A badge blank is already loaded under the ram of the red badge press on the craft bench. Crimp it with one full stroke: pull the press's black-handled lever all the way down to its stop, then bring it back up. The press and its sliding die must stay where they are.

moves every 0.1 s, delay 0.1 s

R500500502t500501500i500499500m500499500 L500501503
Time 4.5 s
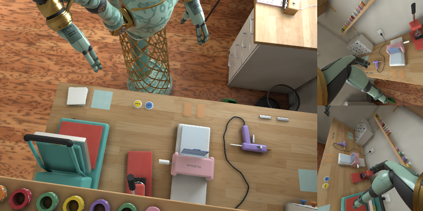C573 R450650334500600500561500421081t513490603i518589604m503590605e452647382 L529663364500600500439500579081t513510603i518411604m503411605e532654424

R503503495497502498500t500509501i500491501m500491500
R507507484493506496500t500512501i500487501m500488500
R512510474490508495500t500514501i500487501m500488500
R515513467489509495500t500512500i500488500m500488500
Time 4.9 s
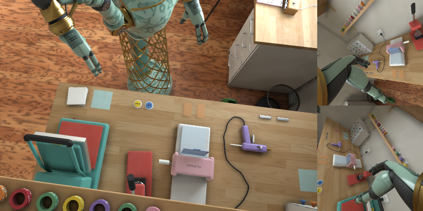C573 R452652329504600493556492418067t513499605i518578605m503580605e455646383 L529663364500600500439500579081t513510603i518411604m503411605e531654424

R516515462489510495500i500495500e526504492
R516515460488510494500t500510500i500494500m500496500e525507488
R516515460488510494500t500503500i500497500m500497500e521508489
R516515461488509494500t500509499i500494499m500496499e519508489
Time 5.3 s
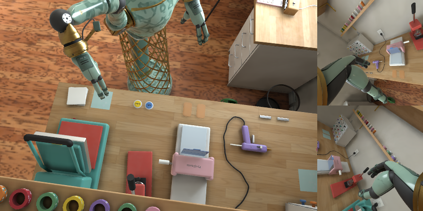C573 R459658313510597478544476413048t513510605i518570606m503571605e467647381 L530663364500600500439500579081t513510603i518411604m503411605e531654424

R516514462488509494500t502522495i500485497m500490498
R516514462488510494500t500505500i500496500m500498500
R517514462488510494500t500492501i500505501
R517515461488509494500t499487502
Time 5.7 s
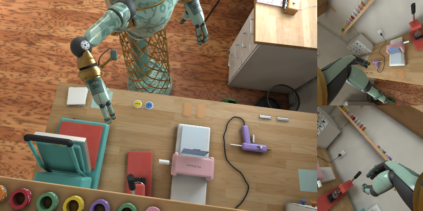C573 R467665292514590459526456414027t513523603i518560605m503565605e475651377 L529663364500600500439500579081t513510603i518411604m503411605e531654424

R517516460488509494500
R517515460488509494500e507518479
R517515461488509494500e505520478
R517515461488510493500
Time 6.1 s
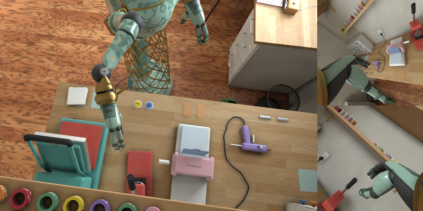C573 R474672273514580442510441420042t513513605i518567606m503567605e480657370 L529663364500600500439500579081t513510603i518411604m503411605e531654424

R516513466489509494500
R513510474490507495500
R508506485493505496500
R504502496
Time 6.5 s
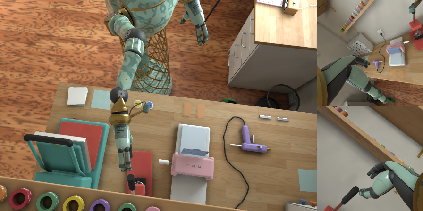C573 R480677258512570430495430429042t513512605i518567606m503567605e482667361 L529663364500600500439500579081t513510603i518411604m503411605e531654424

hold
hold
hold
hold
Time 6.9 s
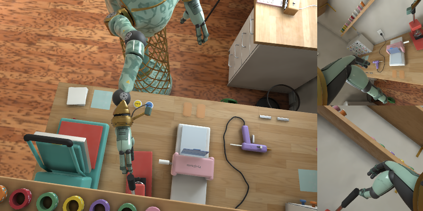C573 R480677258512569429494429430042t513512605i518567606m503567605e482668360 L529663364500600500439500579081t513510603i518411604m503411605e531654424

R500501503
R500501505
R500501506
hold
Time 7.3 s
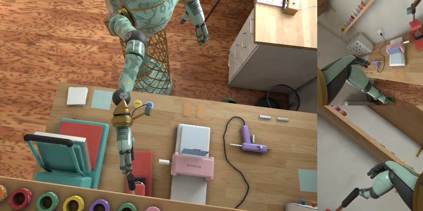C573 R480677258512569429494429430042t513512605i518567606m503567605e482668360 L529663364500600500439500579081t513510603i518411604m503411605e531654424

hold
hold
R500502502
R499510496
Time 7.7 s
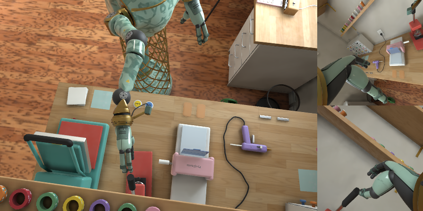C573 R480677258512569429494429430042t513512605i518567606m503567605e482668360 L529663364500600500439500579081t513510603i518411604m503411605e531654424

R499518489499500500500
R499522485
R499523485
R499524488
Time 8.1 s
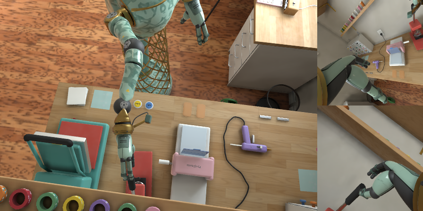C573 R480685252512569428494428431042t513512605i518567606m503567605e480674355 L529663364500600500439500579081t513510603i518411604m503411605e531654424

R499526491 L501501504
R499522499
R500518507
R501516517499499501500
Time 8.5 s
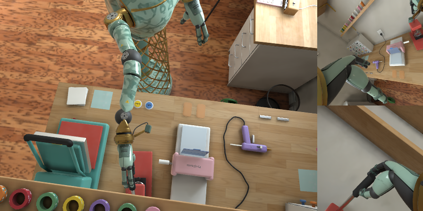C573 R480695247512568428494428431042t513512605i518567606m503567605e477682350 L529663364500600500439500579081t513510603i518411604m503411605e531654424

R501515526496498501500
R500519534493498501500
R500525538491499501500i500498500
R500530538490499502500m500498500e528542517
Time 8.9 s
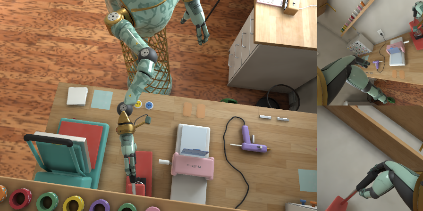C573 R480702256513564425497424435044t513512605i518568606m503569605e491689356 L530663364500600500439500579081t513510603i518411604m503411605e531654424

R499535536491498502500m500496500e519546517
R499539533491498502500i500496499
R499541529491499502500i499494499m501494499
R499542523492500502500i499493499m501492498
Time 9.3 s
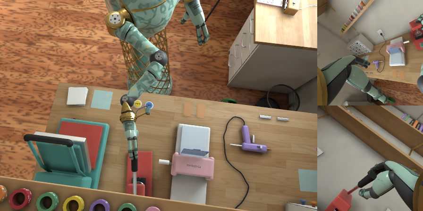C573 R480716270513553416501415447047t513512605i518571606m503572606e502707364 L530663363500600500439500579081t513510603i518411604m503411605e532653424

R499541518494500502500i499492500m501490498
R499536514i499491499m501489497
R499529510i499490499m501488497
R499518506i498489499m502487497e495513502
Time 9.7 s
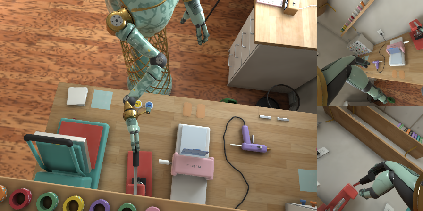C573 R480731277512544411504410456047t513512605i519571605m503573606e501721369 L529663364500600500439500579081t513510603i518411604m503411605e532653424

R499513504i498485499m502482497e496509500
Ri498481499m502478496
Ri498479499m502475496
Ri498477498m502473495
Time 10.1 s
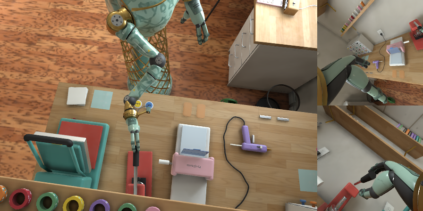C573 R480733278512543411504410457053t513512605i519577605m502579606e500723370 L530663364500600500439500579081t513510603i518411604m503411605e531654424

Ri497475498m502471494
Ri497474497m502470493
R499510503i497473497m502469492
R499501501i498472496m502468491
R499489498i498471495m502467490
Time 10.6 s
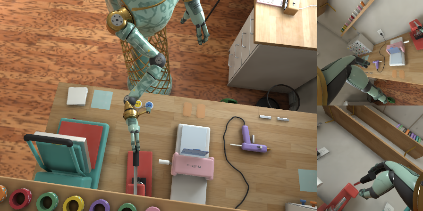C573 R480732277512543411504410457049t513512605i518573606m502575606e500723369 L530663364500600500439500579081t513510603i518411604m503411605e531654423

R499475493505501498500i498474494m502470489
R499463489508501497500
R498458484510501497500i500491497m501486493
R498459479511502497500i500497499m501491495
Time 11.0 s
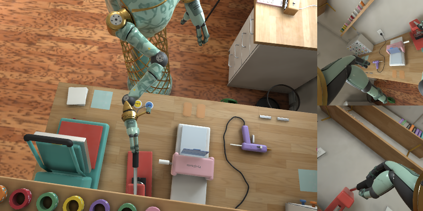C573 R481720272513550414502414450027t513512605i516551602m504552600e502713366 L530663364500600500439500579081t513510603i518411604m503411605e531654424

R498462474510502497500i500502501m501496499e485460482
R498465470510502497500i500505502m501499500e477462480
R499471468510502498500i500508502m501501501e470466478
R500477468508502498500t500502500m500499501
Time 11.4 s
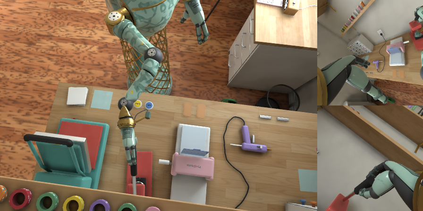C573 R480704260513562423498422437029t513512605i517554604m505554601e496695359 L529663364500600500439500579081t513510603i518411604m503411605e531654424

R500482472506502499500t500494500i500514502m500507503
R501485478505502499500t500485500i501524501m499519503
R501480489t500479499i501528500m500528502
R500474501498500499500t500483498i501521498m499525500
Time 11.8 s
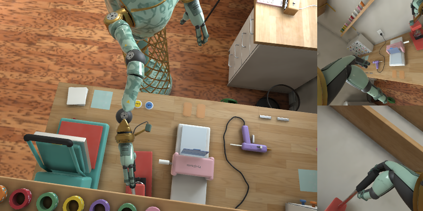C573 R480698248512570429495429429057t513503605i517575606m505570605e481684351 L529663363500600500439500579081t513510603i518411604m503411605e531654424

R499470514m498517499
R499469523i500502499m498506499
R500476534500500500500m499501500
R500485544
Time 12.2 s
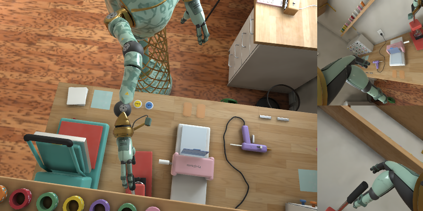C573 R480685253512568428495428431081t513490603i518589604m503590605e480675354 L530663364500600500439500579081t513510603i518411604m503411605e532654424

R501491546e532489531
R501496543
R500499529
R499500512500500500500
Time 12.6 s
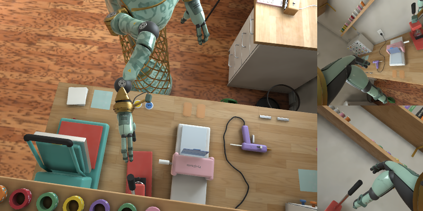C573 R481681271512568428495428431081t513490603i518589604m503590605e493668369 L530663364500600500439500579081t513510603i518411604m503411605e531654424

hold
hold
hold
hold
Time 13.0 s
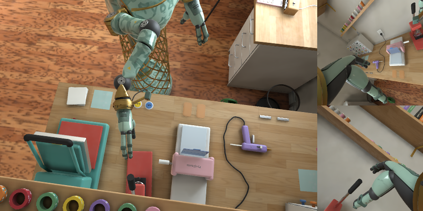C573 R480682272512568428495428431081t513490603i518589604m503590605e494668370 L529663364500600500439500579081t513510603i518411604m503411605e531654424

hold
R502498503
hold
hold
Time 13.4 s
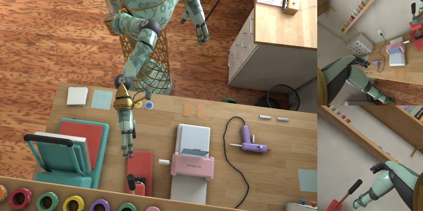C573 R481681272512568428495428431081t513490603i518589604m503590605e494668371 L530663364500600500439500579081t513510603i518411604m503411605e532654424

hold
hold
hold
hold
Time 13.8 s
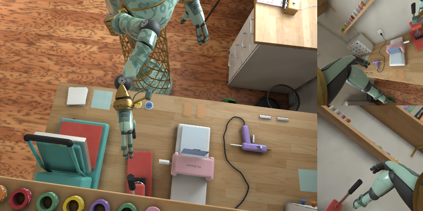C573 R480681272512568428495428431081t513490603i518589604m503590605e494668371 L529663364500600500439500579081t513510603i518411604m503411605e531654424

hold
hold
hold
hold
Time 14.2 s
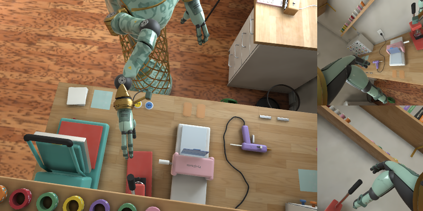C573 R481681272512568428495428431081t513490603i518589604m503590605e494668371 L530663364500600500439500579081t513510603i518411604m503411605e531654424

hold
hold
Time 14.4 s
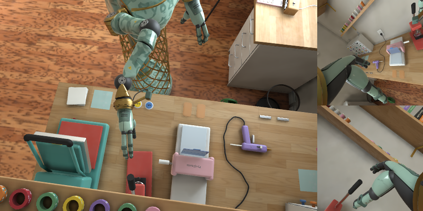C573 R481681272512568428495428431081t513490603i518589604m503590605e494668371 L529663364500600500439500579081t513510603i518411604m503411605e531654424

hold
hold
hold
hold
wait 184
done
